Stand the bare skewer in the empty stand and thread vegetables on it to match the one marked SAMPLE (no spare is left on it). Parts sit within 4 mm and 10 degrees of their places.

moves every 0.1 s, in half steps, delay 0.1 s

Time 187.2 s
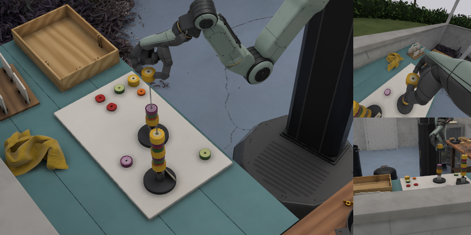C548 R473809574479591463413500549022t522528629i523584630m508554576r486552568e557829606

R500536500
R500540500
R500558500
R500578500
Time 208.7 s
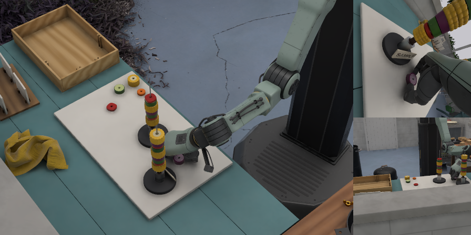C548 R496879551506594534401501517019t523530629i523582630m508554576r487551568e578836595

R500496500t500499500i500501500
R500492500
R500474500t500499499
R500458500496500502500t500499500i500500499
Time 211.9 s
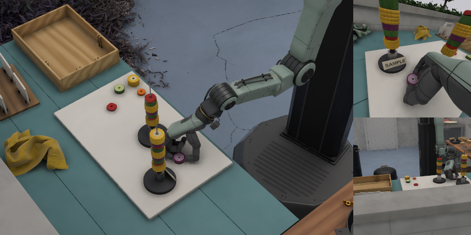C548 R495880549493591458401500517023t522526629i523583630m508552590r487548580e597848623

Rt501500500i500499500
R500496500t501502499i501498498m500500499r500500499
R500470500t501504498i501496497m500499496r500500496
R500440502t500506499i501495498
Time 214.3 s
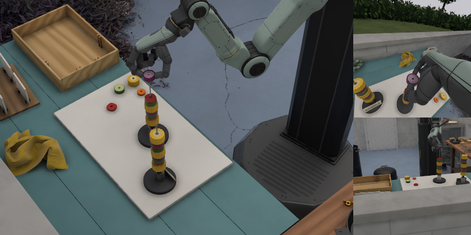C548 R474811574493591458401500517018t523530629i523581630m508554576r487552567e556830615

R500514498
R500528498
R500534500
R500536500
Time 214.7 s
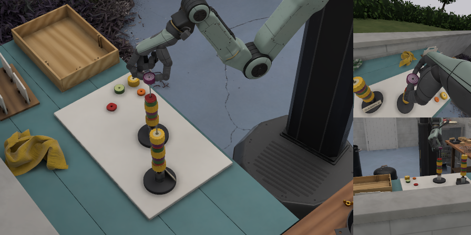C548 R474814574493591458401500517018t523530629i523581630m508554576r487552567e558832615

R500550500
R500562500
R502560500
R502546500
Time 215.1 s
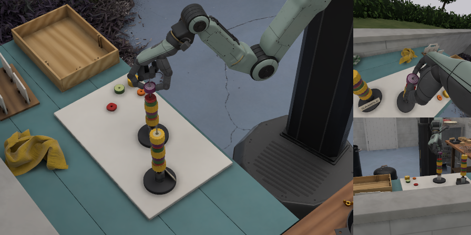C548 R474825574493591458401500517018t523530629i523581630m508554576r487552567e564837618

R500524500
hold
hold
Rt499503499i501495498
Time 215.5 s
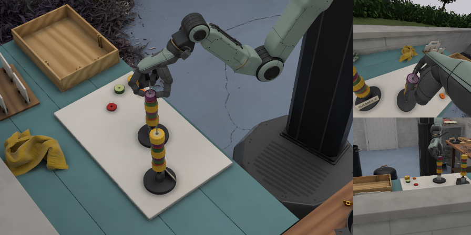C548 R474831574493591458401500517018t523530629i523581630m508554576r487552567e568839619

R502498500t500501500i500498500
R502496500t500499500i500501500
R500494506
R503494530t500499499i500500499
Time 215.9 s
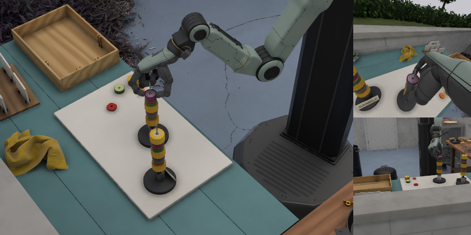C548 R474831574493591458401500517020t523529629i523583631m508554576r487552567e568839619

R509496558t500499500i500500499
R504506576t500496500i500502500
R494520584t499493501i499507500m500499504r500498504
R482536585t496491506i498510505m500500507r500497507
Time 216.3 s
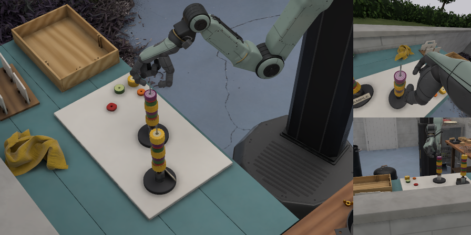C548 R474831587493591458401500517023t523527629i523584630m508554576r487552567e570840624

R472548581t496492511i497508509m500500507r500497509
R468550580t496495508m500500507r500498508
R470552582t498498504i499504506m500499506r500499506
R470552582t499499501m500499505
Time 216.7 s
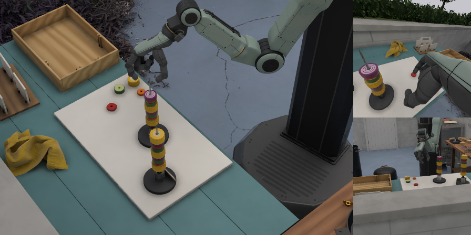C548 R468842605493591458401500516037t518517638i520594639m508553585r487548577e572842632

R470550582i500502501
R470550582t502499501m500500502
R470550582
R470550582
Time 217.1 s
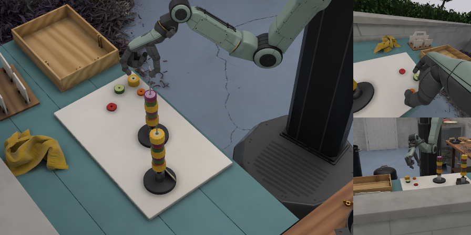C548 R462853624493590458401500516039t519517639i520596641m508553589r487548579e573842639

R472550579
R475544567
R480532551
R489516529
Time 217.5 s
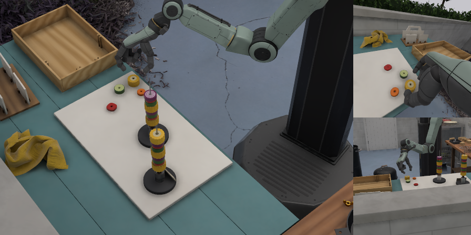C548 R456863640493590458401500516039t520516640i520596641m508553590r487548579e570841645

hold
R500500500
hold
R500504498t500502497i500498497
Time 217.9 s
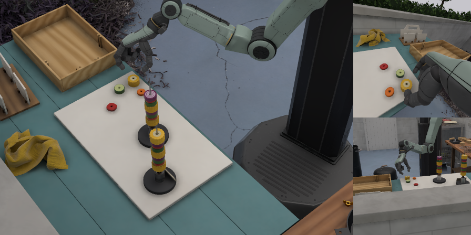C548 R455865642493591458401500517039t520516640i520596641m508553590r487548579e569840646

R500520492t501505492i501495492
R497538484t501505492i501495492
R497546480t502504492i502496493
R497542482t501504496i501496497
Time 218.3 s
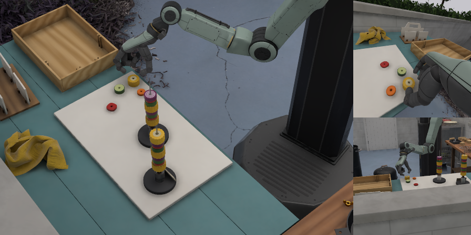C548 R454870640493591458401500517031t521521632i521591633m508553590r487548579e570841645

R500534490i501496498
R500524496t500503499i500496499
Ri501495500
R500502500t501502500i501495500
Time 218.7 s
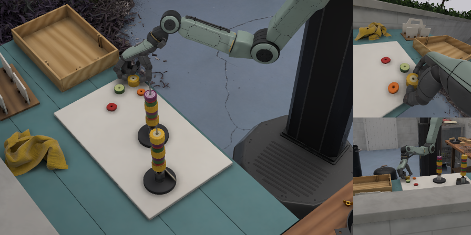C548 R454877638493591458401500517025t521525629i522586630m508553589r487548579e572841644

Rt501501500i500499500
Rt501503499i500499499m500500499r500500499
Rt500505498i500497498m500500496r500500497
R500496498t500506498i501495498r500500496
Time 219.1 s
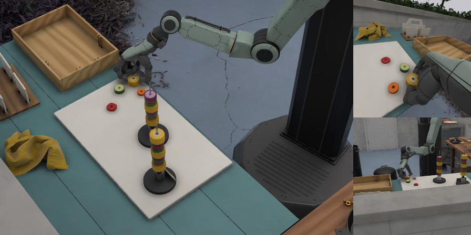C548 R454877638493591458401500517024t522526629i522585630m508553589r487548579e572841644

R502468494t500505499m500500496
R503436484t501503500m500500496r500500497
R510420461t500503500i500496499m500500496r500500497
R515418439m500500496r500500497
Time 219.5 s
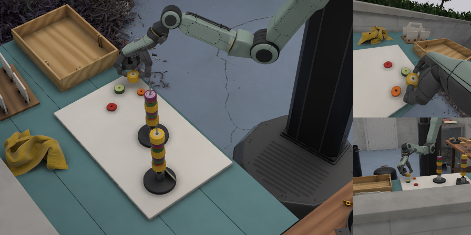C548 R455868635492591458401500517022t522527629i523585630m508553583r487548574e571841643

R519420429t500504499i500495499m500500496r500501497
R519420427t501505498i501494498r500501497
R519420427m500500497r500501497
R519420427m500501497r500501497
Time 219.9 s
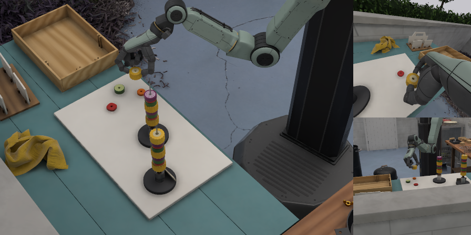C548 R459850620492591459402499517022t522527628i522585630m508553579r487549571e570841639

R521422427t500505499i501494498
R521422427r500502498
R521420429500498498500
R521420431
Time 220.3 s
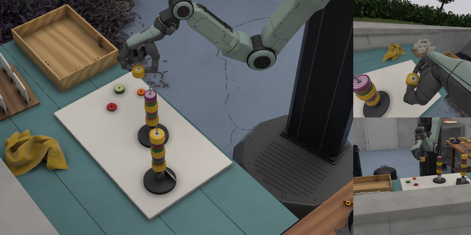C548 R463833604492591459401500517023t522527629i522585630m508554576r487551568e565839633

R523418431
R525418431
R527422429
R527432429
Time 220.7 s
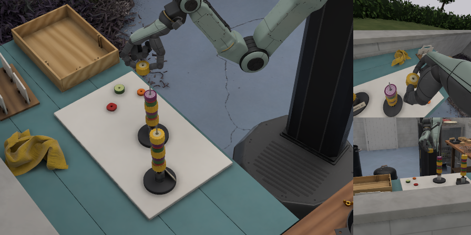C548 R469815589493591459401500517023t522527629i523585630m508554576r487551567e557833624

R525462431
R519492437
R512504461
Rt500504499
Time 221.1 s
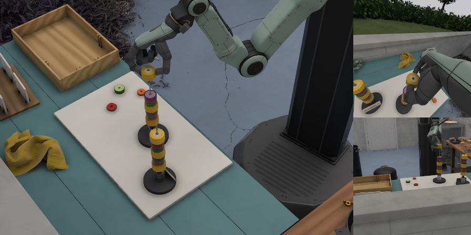C548 R474808574493591459401500517023t522527629i523585630m508554576r487551567e553829614

Rt500503499i501495499
Rt500501499i501497499m500500501r500500501
Ri500497499m500500502r500499502
Rm500499503r500499503
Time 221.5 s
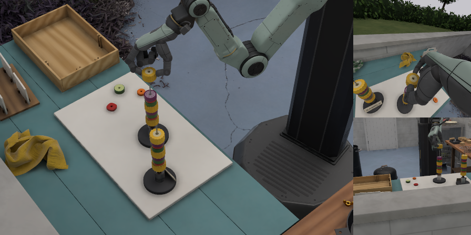C548 R474809574493591459401500517023t522527628i523585630m508554577r487551568e554829614

R500508500t500501500m500499503r500499503
R498520500
R498528500
R500528500
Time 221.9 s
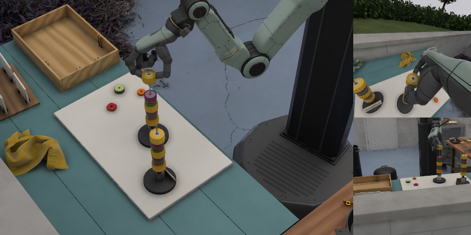C548 R473812574493591459401500516023t522527629i522585630m508553580r487550571e555830614

R502534500
R502546500
R500550500
R500544500
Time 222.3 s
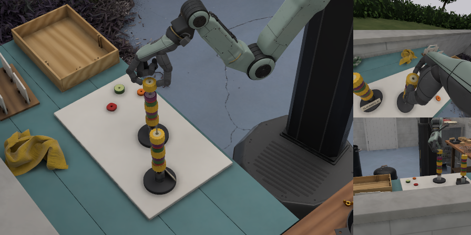C548 R474821574494591459401501516023t522527629i522585630m508553580r487550571e560834616

R500530500
R500514500
hold
hold
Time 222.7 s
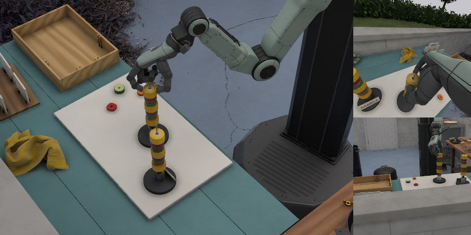C548 R474826574493591459401500516023t522527629i522585630m508553580r487550571e565837618

Ri501497499m500500501
R500496500t500501500i500499500m500500501
Rt500499500i500501500m500500499
R500496500m500500499
R500496500t500499500i500501500
R502496504t500498500i500501500
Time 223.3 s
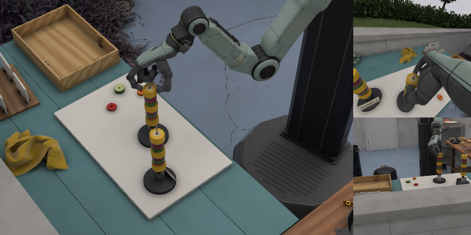C548 R473825574493591459401500516024t522526629i522587631m508553580r487550571e564836618

R505494530t500496500i500503500
R509492560t498493505i498506505m500500503r500499503
R512486580t495492511i498506508m500500506r500499505
R514480587t497491515i498510515m500500507r500499506
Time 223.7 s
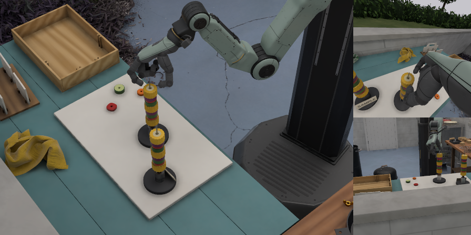C548 R475824580493591459401500517030t522522630i522590632m508553580r487550572e565837621

R516472589t499492514i499506514m500500506r500499505
R514466589t503496508m500500504r500499504
R512468578t503499504i500502504
R509474562
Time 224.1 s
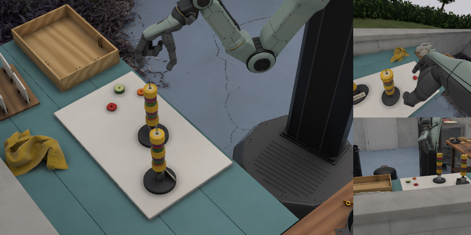C548 R478818600493591458401500517045t519511647i520600649m508552588r487548578e563837629

R506484534t500499501m500500501
hold
Rt499498500
Rt499499500
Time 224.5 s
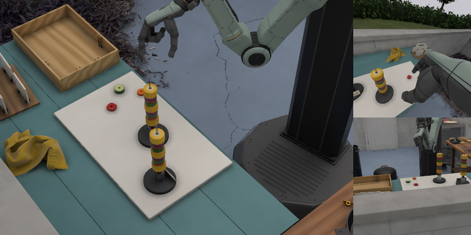C548 R479814609493591458401500516046t521511649i520601650m508552589r487548580e561836633

hold
hold
hold
hold
